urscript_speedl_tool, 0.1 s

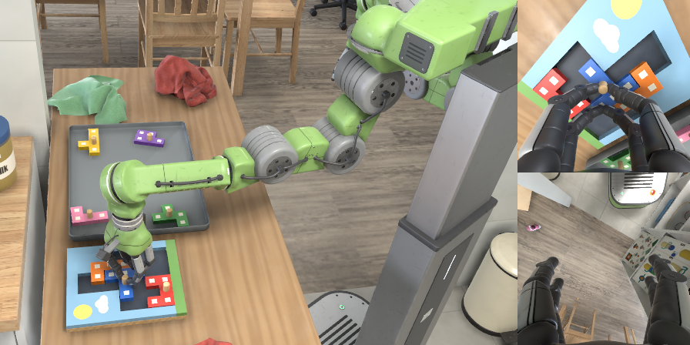R 418 934 1691, 0 100 0, -73 0 -68, 126, tips 18 -74 147, 18 74 147, -18 74 147, -18 -74 147. L -158 1004 858, 2 100 0, -87 1 48, 8, tips 18 10 147, 18 -13 147, -18 -6 145, -18 4 145. Base. Camera 1051, 7 63 77, 99 -12 0

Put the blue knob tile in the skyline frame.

speedl(in_tool([0.000, 0.000, 0.000, 0.00, 0.00, 0.00]), a=5) # right
rq_move(0) # right
set_thumb([0.000, 0.000, 0.000]) # right
set_index([0.000, 0.000, 0.000]) # right
set_middle([0.000, 0.000, 0.000]) # right
set_ring([0.000, 0.000, 0.000]) # right
speedl(in_tool([0.000, 0.000, 0.000, 0.00, 0.00, 0.00]), a=5) # left
rq_move(255) # left
set_thumb([0.000, 0.000, 0.000]) # left
set_index([0.000, 0.000, 0.000]) # left
set_middle([0.000, 0.000, 0.000]) # left
set_ring([0.000, 0.000, 0.000]) # left
set_base([0.000, 0.000, 0.00])
